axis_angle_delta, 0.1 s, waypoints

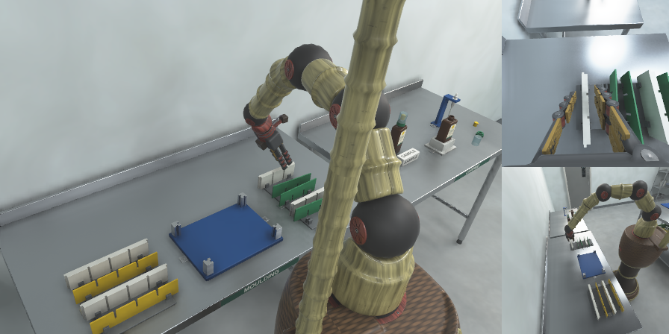R 740 -214 103, 9 -50 -86, -98 -19 1, 40. Base. Camera -391 543 1052, 70 -39 -59, -44 -89 6

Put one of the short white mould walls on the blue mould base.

position: 0.0 0.1 -4.4; rotation: 0.14 -0.24 0.96 0.7
base: 0.1 0.0 0.0
